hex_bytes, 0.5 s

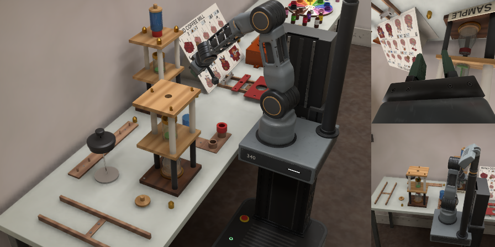R 30 967 1812, -19 76 62, -72 32 -61, 37. Base. Camera 2006, -1 57 82, 100 3 0

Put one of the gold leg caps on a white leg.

8736EEDC4677A49A609BC800800800
